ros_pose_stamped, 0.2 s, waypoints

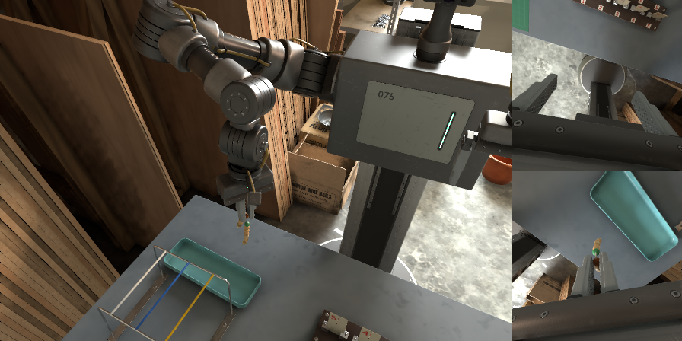R 408 -278 148, 1 0 -100, 78 -63 1, 10. L 356 148 357, 0 0 -100, 0 -100 0, 110. Base. Camera 913 -18 785, -68 -32 -67, -41 91 -1
right_pose: {position: {x: 0.4079, y: -0.2780, z: 0.1478}, orientation: {x: 0.903, y: 0.429, z: 0.002, w: 0.003}}
right_gripper: {position: 0.0101}
left_pose: {position: {x: 0.3565, y: 0.1480, z: 0.3567}, orientation: {x: -1.000, y: 0.000, z: 0.000, w: 0.000}}
left_gripper: {position: 0.1100}
base: {forward: 0.0000, left: 0.0000, turn_left: 0.000}

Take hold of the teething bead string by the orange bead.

right_pose: {position: {x: 0.4716, y: -0.2489, z: 0.1478}, orientation: {x: 0.983, y: 0.182, z: -0.001, w: 0.000}}
right_gripper: {position: 0.0000}
left_pose: {position: {x: 0.3580, y: 0.1479, z: 0.3568}, orientation: {x: -1.000, y: 0.000, z: 0.000, w: 0.000}}
base: {forward: 0.0002, left: 0.0000, turn_left: -0.001}
